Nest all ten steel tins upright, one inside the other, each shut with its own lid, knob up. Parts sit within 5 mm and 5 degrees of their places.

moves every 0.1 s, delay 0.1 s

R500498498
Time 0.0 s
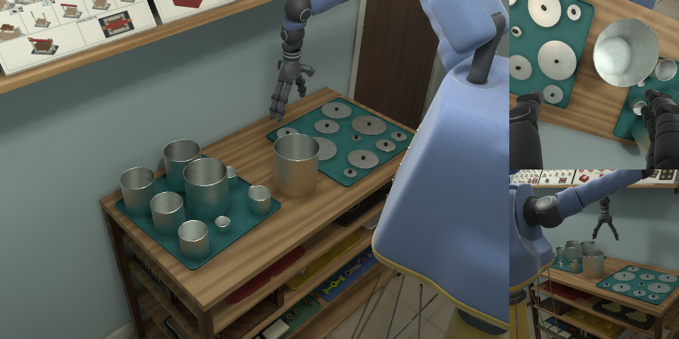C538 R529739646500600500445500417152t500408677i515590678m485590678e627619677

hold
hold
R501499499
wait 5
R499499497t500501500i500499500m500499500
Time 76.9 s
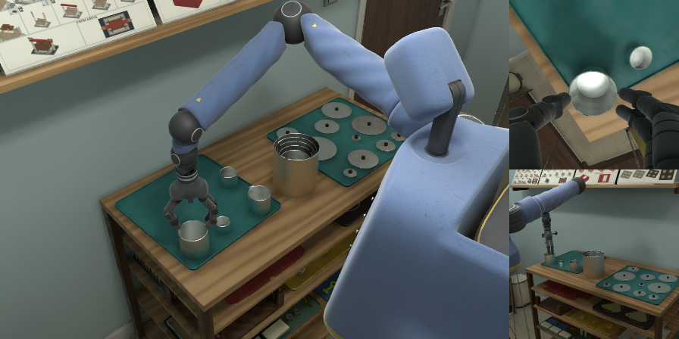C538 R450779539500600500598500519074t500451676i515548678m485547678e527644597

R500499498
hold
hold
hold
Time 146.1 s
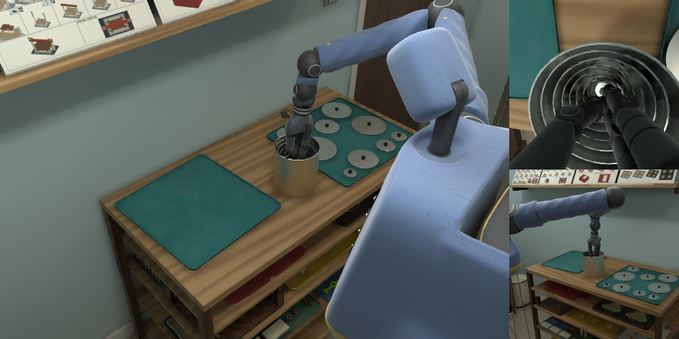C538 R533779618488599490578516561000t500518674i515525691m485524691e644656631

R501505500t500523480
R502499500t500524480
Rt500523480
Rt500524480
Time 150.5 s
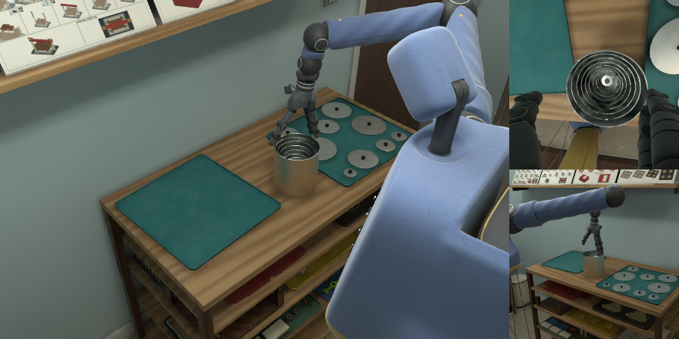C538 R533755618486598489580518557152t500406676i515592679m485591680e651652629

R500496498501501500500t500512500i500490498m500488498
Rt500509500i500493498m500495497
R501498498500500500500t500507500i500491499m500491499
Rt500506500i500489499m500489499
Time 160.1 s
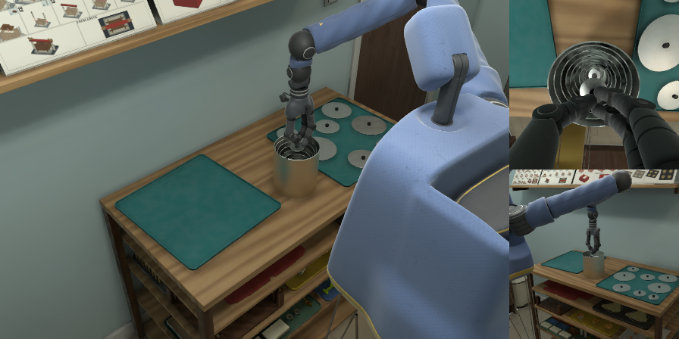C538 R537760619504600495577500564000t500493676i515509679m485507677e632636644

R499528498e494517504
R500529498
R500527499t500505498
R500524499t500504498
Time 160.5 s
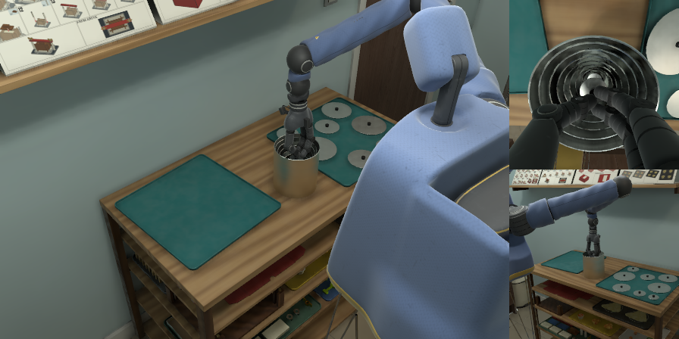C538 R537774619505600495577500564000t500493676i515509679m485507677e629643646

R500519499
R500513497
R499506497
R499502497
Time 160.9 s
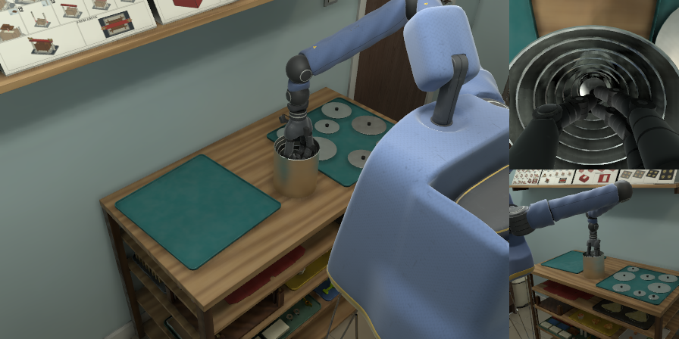C538 R537782619505600495577500564000t500493676i515509679m485507677e627649647

hold
hold
hold
Rt500498498i500504500
Rt500497498
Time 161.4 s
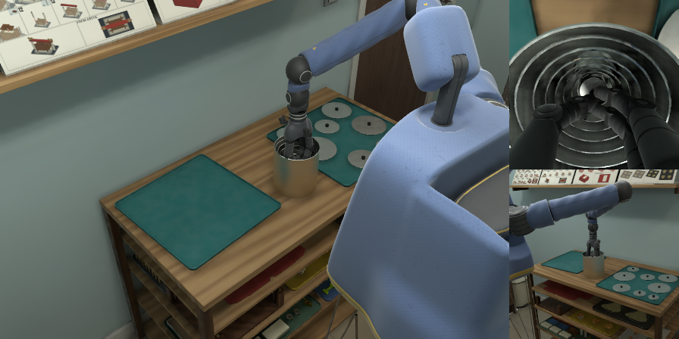C538 R537783619504600495577500564000t500493676i515509679m485507677e627649647

hold
Rt500500499i500503499
Rt500502500i500501499
hold
hold
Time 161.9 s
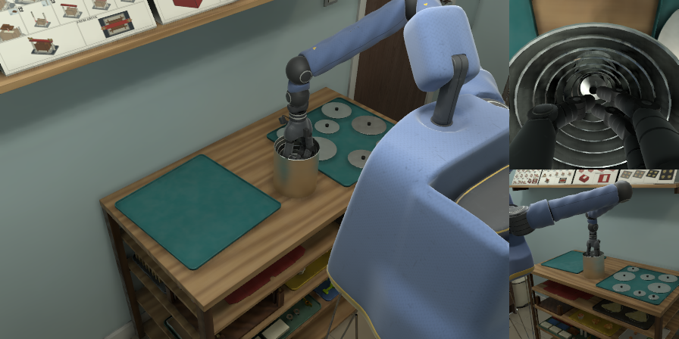C538 R537783619504600495577500564000t500491674i515513678m485506677e627649647

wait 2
R500488499
R500478499
R499473498e505485497
R500477498e504486497
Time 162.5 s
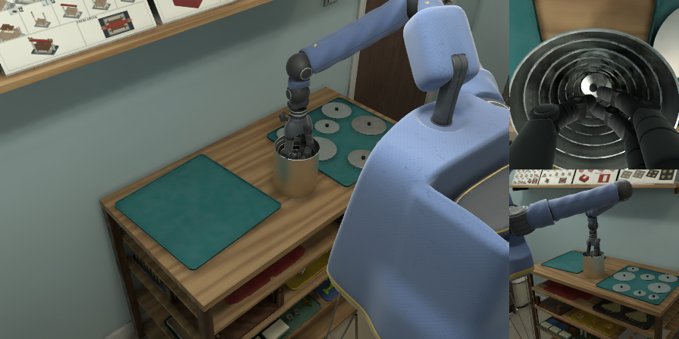C538 R537778619504600495577500564000t500492675i515513678m485506677e628647647

R500486499
hold
hold
hold
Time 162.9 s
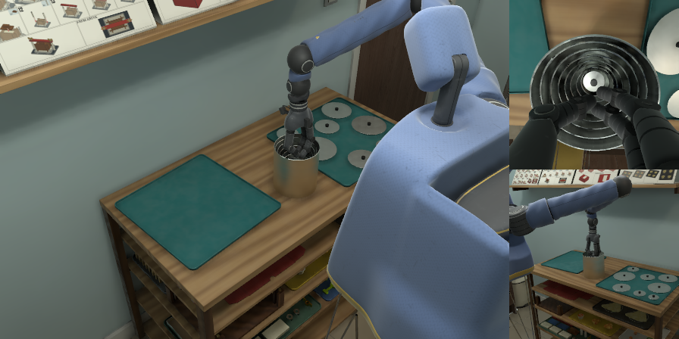C538 R537772619504600495577500564000t500492675i515513678m485506677e629643646

R500490498t500491502i500502500m500509501
R500480498t500488502i500506500m500512501
R500468499500499500500m500511501
R503462501
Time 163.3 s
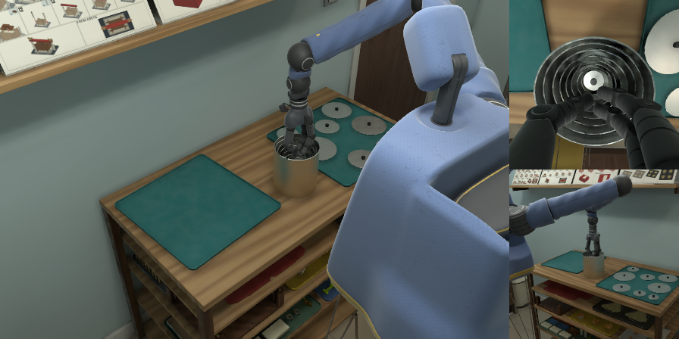C538 R537769619504600495577500564006t500485676i515515678m485512678e630641645

R514466508500501499500e521481495
R527478516500502499500
R539491525500503499500
R547500531500503500500
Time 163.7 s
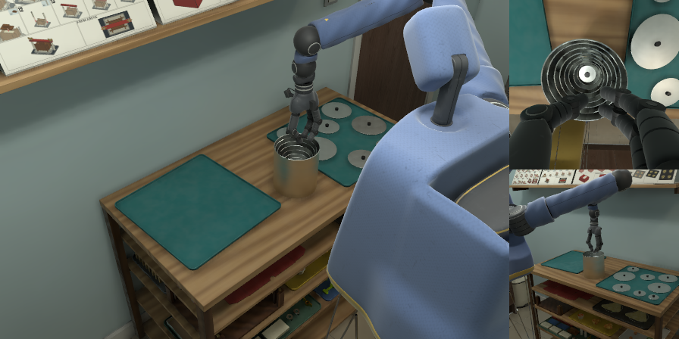C538 R543756622505600495577500564016t500480677i515519678m485518678e639633643

R551508533500504500500e555512499
R551511533500505499500e552513497
R549512532500505499500e548516496
R549514532500505499500e548519495
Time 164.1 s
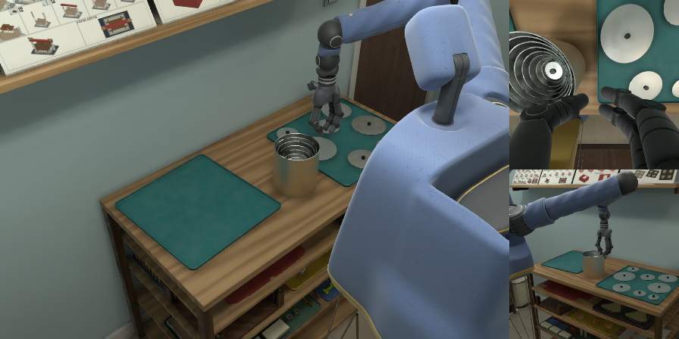C538 R564759636504600494581501559016t500480677i515519678m485518678e662638642

R549516532501505499500e546517493
R550517532501505499500e543519492
R549517532501505499500e542518491
R549517532501505500500e539519490
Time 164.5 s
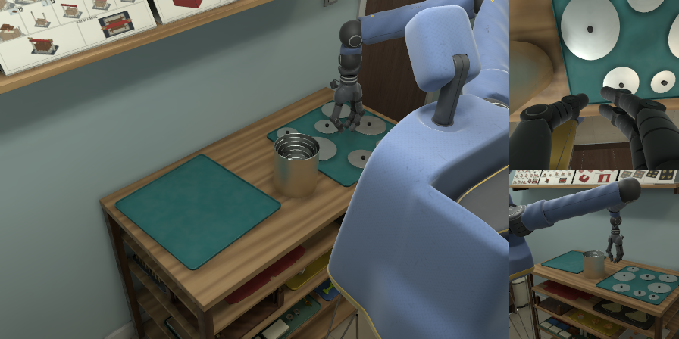C538 R585766650504600493585500553016t500480677i515519678m485518678e682645639

R549518532501505500500e536518489
R549518531500505499500e533517489
R549518531500505499500e531518489
R548517531501505499500e529517489
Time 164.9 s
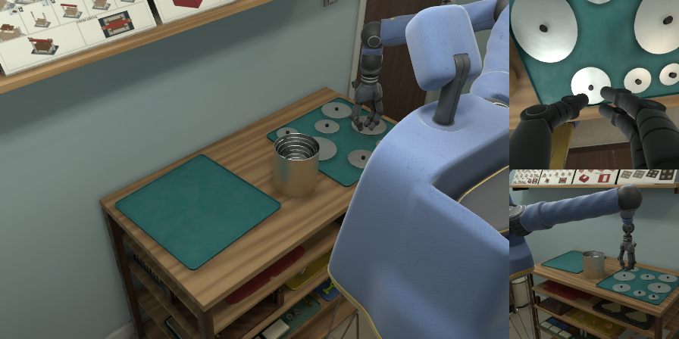C538 R606774664503600492589501546016t500480677i515519678m485518678e698652634

R549518532501505499500e525517490
R549519532501505499500e521515491
R548519531501504499500e517512492
R547519531501504500500
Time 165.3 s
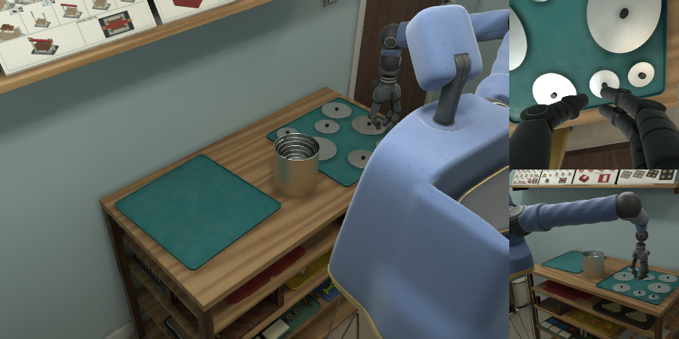C538 R627783677503600491592500540016t500480677i515519678m485518678e709659629

R543520529501503500500e514519494
R538520525501503499500e509520497
R525519516
R511516507
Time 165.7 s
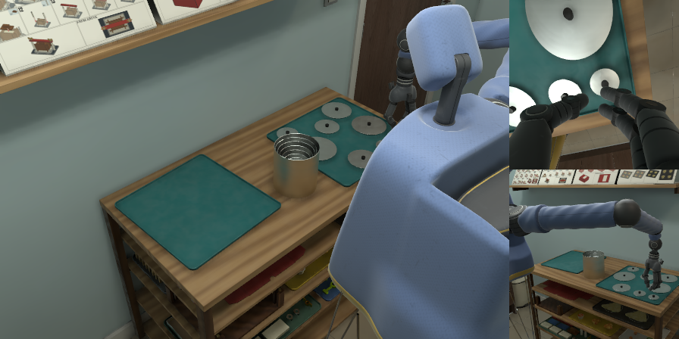C538 R646792689503600491594500535016t500480677i515519678m485518678e715665627

R502509501
hold
hold
hold
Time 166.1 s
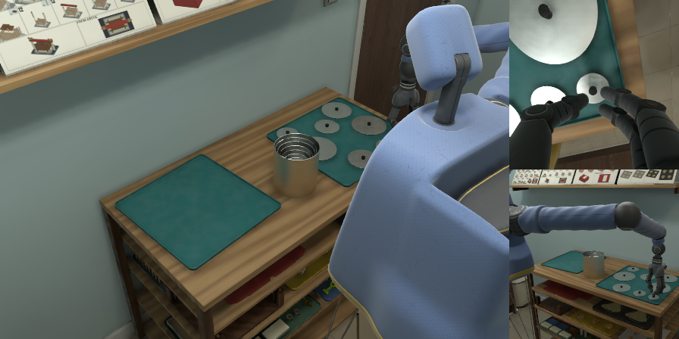C538 R649797692504600491594500535016t500480677i515519678m485518678e715667627

R501504497t500504500i500496500m500496500
R501509496t500505500m500495500
R500508497t500505500i500495500m500495500e500511501
R499504498501500501500t500505500i500495500m500495500e501511500
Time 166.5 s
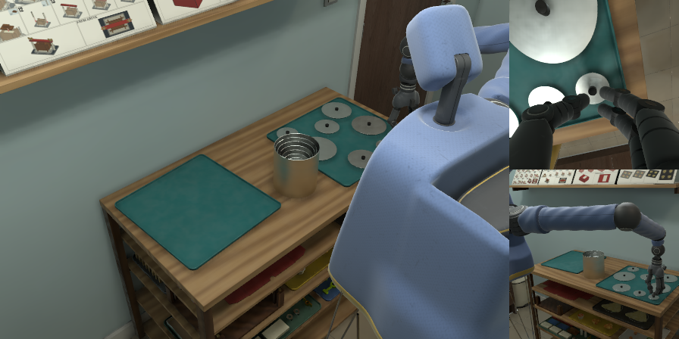C538 R650799691504600491594499535011t500483677i515516678m485516678e715668627

Rt500505500i500495500m500495500e502507499
R500499498t500505500i500495500m500495500
R500498498500500500500t500505500i500495500m500495500
Rt500501500i500499500m500499500
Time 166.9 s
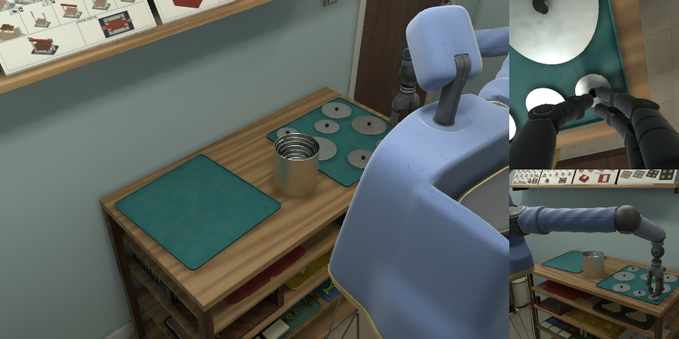C538 R650801691503600492594500535000t500489677i515511678m485510678e716671626

Rt500504499i500497499m500496499
Rt500507497i500494498m500494498
Rt500510496i500492497m500492497
Ri500493497
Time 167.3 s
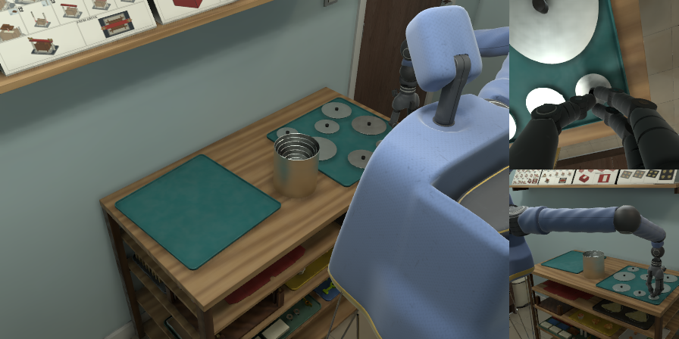C538 R650801691503600492594500535000t500492676i515508678m485506678e716671626

R499497499t500509496i500492497m500494497
R498491498t500510495m500494497
R494483495i500491496
R482476486
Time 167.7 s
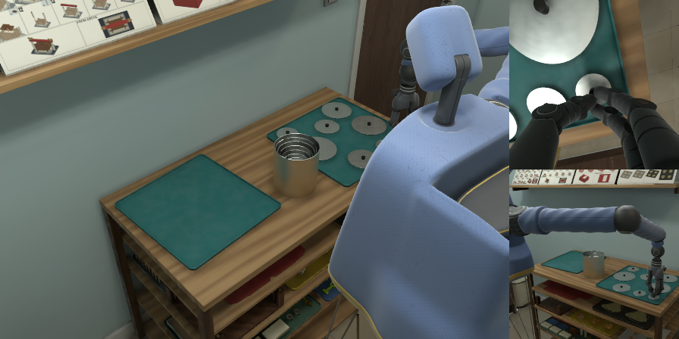C538 R649800691503600492594500535000t500493676i515509678m485504677e716671626

R468472478
R457470472
R453471468e482487510
R451472467
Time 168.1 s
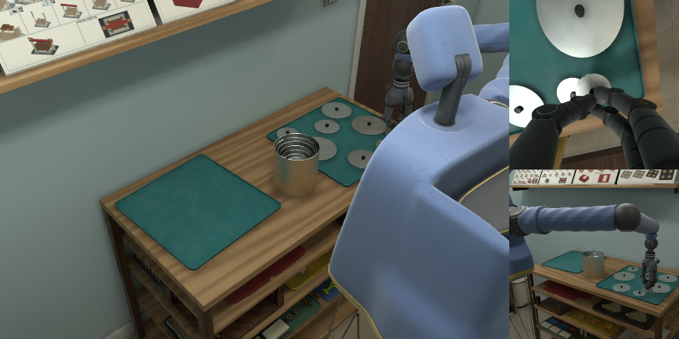C538 R638790683503600493594500535000t500493676i515509678m485504677e715668627

R451473467
R451473466
R451474466e473487513
R451474466e471484513
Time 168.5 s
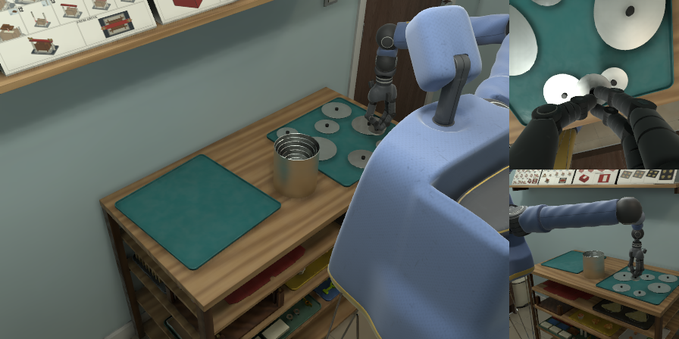C538 R619780672503600493594499535000t500493676i515509678m485504677e707662631

R450474466e469485513
R450475466e466486513
R450475466e463487513
R450474466e461486512
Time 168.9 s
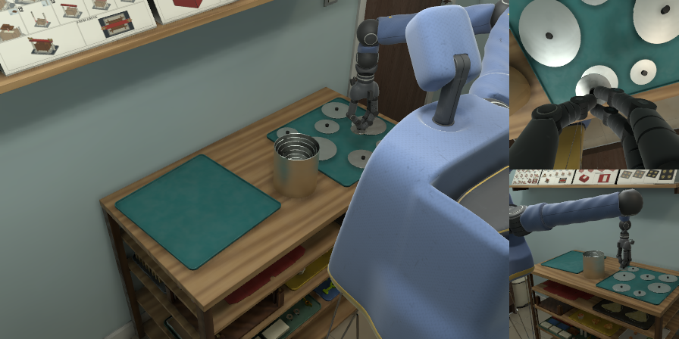C538 R596768657503600493594499535000t500493676i515509678m485504677e693655637

R451476466e460482510
R450476466e454463505
R450477466e450455501
R450477466499500500500e451465501
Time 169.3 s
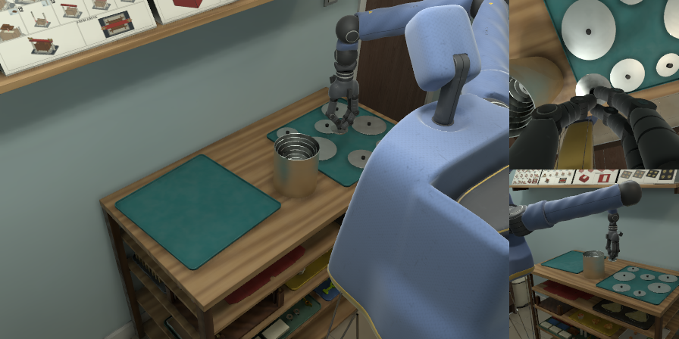C538 R575759643503600493594499535000t500493676i515509678m485504677e675644641

R450479465e453481503
R449482465e452487503
R450487466e452491502
R455495469e455496501
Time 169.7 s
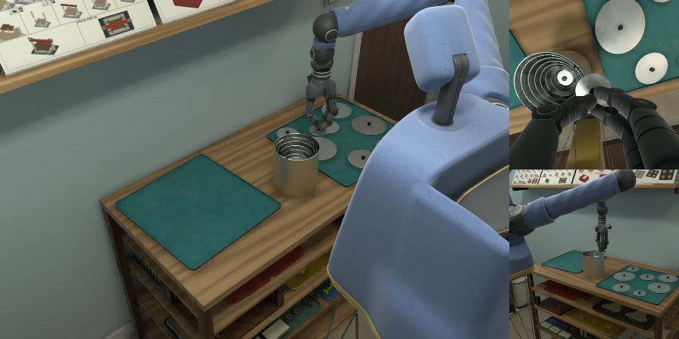C538 R553750630504600493594499535000t500493676i515509678m485504677e653632642

R463504474e462503502
R478513483e476509503
R490516492e490511504
R499511498
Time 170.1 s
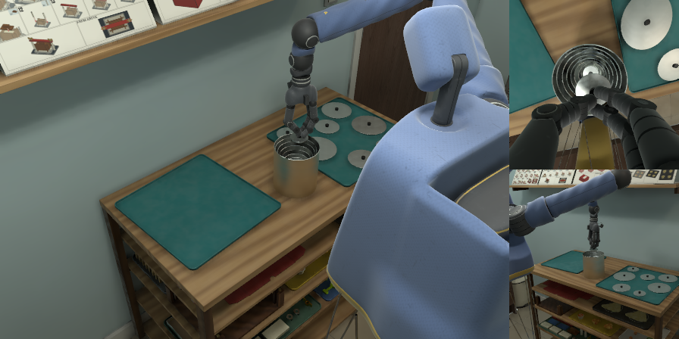C538 R537752620504600492594499535000t500493676i515509678m485504677e635631642

hold
hold
hold
R499499498
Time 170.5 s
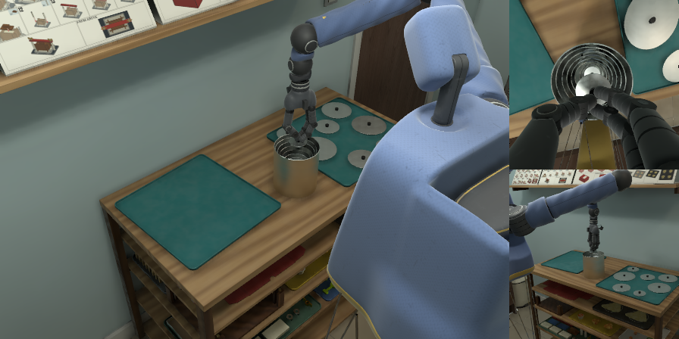C538 R537755619503600492594500535000t500493676i515509678m485504677e634633643

hold
hold
R500499499
hold
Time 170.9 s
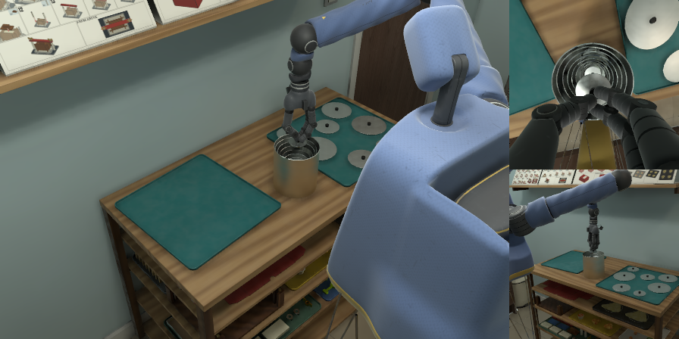C538 R537755619503600492594500535000t500493676i515509678m485504677e634633643

hold
hold
R499508498
R499519497
R500527497
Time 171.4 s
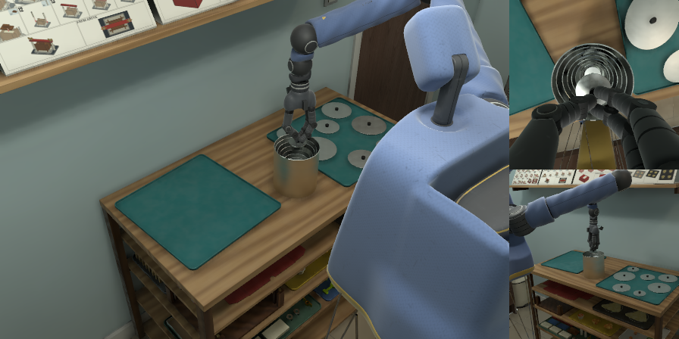C538 R537756619503600492594500535000t500493676i515509678m485504677e634634643

R500529498
R500531499
R500531498e495519505
R500527498e496516504
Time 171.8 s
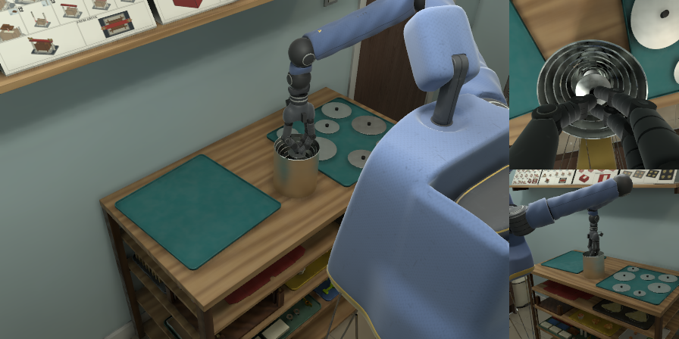C538 R537769619504600492594499535000t500493676i515509678m485504677e631642646

R500522498e498515504
R500515498e499512503
R500510498
R500506499
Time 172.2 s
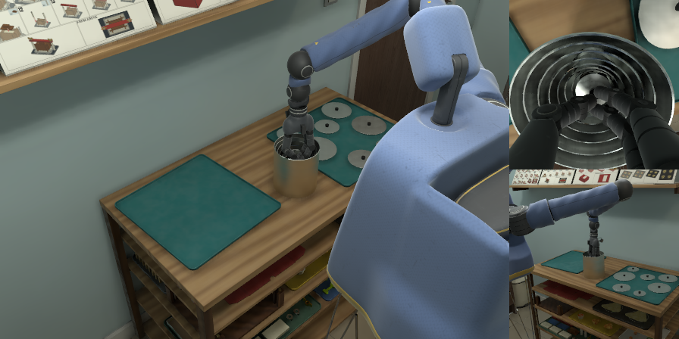C538 R537779619504600492594500535000t500493676i515509678m485504677e629648647

R500505499
hold
hold
hold
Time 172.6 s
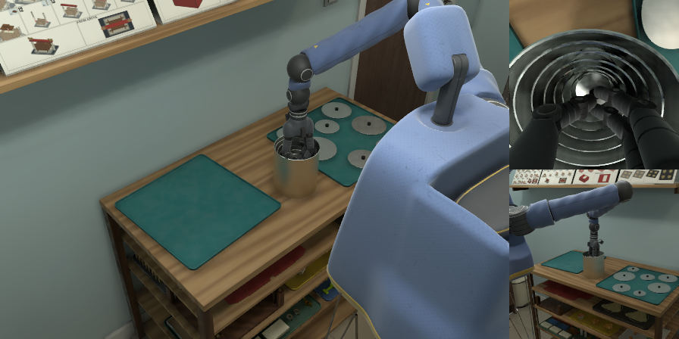C538 R537782619503600492594500535000t500493676i515509678m485504677e628649647

hold
Rt500499498i500502500
Rt500498498i500504500
Rt500497498
Rt500501499i500503500
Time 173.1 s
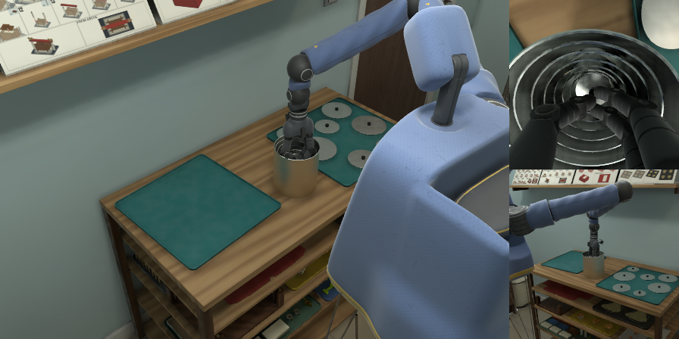C538 R537782619503600492594500535000t500492675i515509678m485504677e629649647

Ri500501500
Rt500503500
Ri500500501
Ri500499501
Ri500498501
hold
Ri500499499
Ri500500499
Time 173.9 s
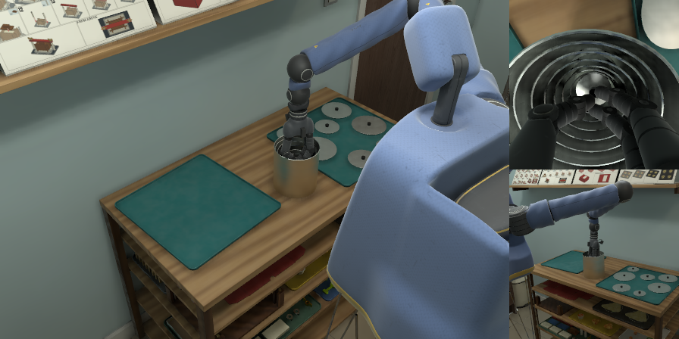C538 R537782619503600492594500535000t500490675i515509678m485502676e629649647

R500498498t500495501i500504499m500512502
R500491498t500490501i500509500m500517502
R500482499m500515502
R500475499t500494501m500509501
R499469498
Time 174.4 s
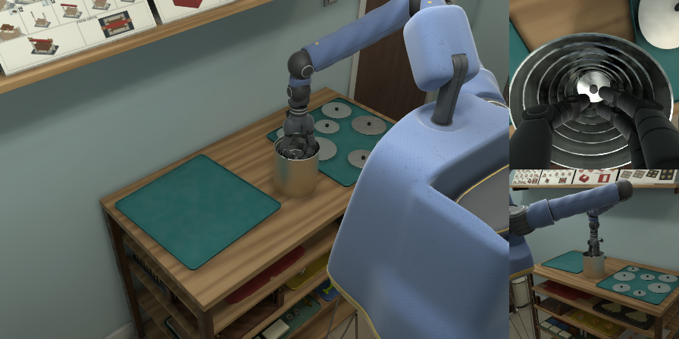C538 R537778619503600492594500535013t500481676i515517678m485516678e630647647

R499458498e510476495
R502451500e513472493
R511455506e522477494
R524469513e532486496
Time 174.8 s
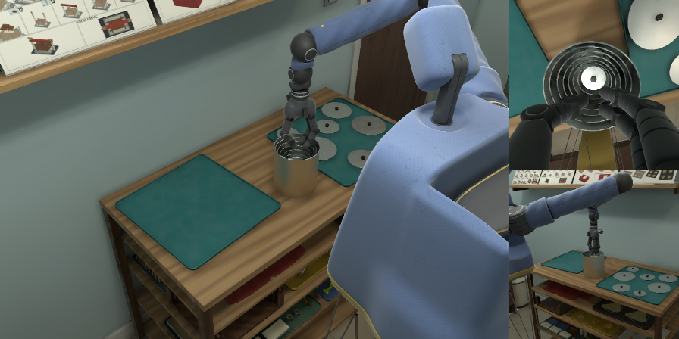C538 R537760619503600492594500535016t500480677i515518678m485519678e634638645

R539486522e545497498
R549500529e553507499
R554510532e556514499
R554515532e554516497
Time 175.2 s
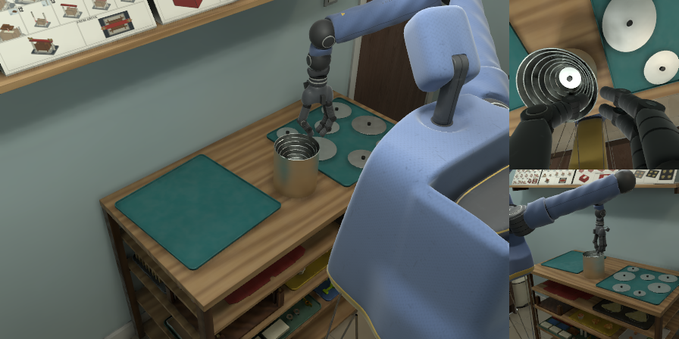C538 R555756630503600492594500535016t500480677i515518678m485519678e652635643

R552518530e551519496
R552520530e549520494
R553522530e547521493
R552523530e546519491
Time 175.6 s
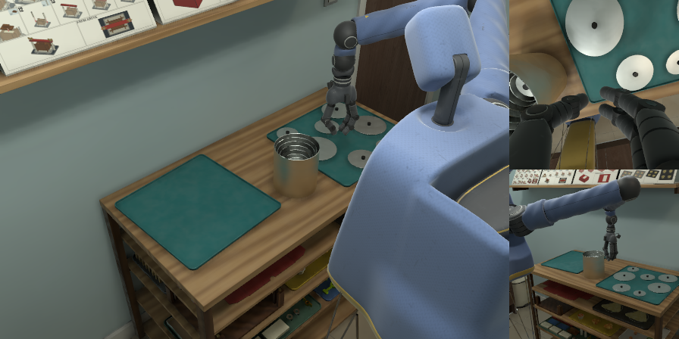C538 R578765643503600491594501535016t500480677i515518678m485519678e674642641

R552524530e543520490
R552524530e541521489
R551524529e537521489
R551524530e535520488
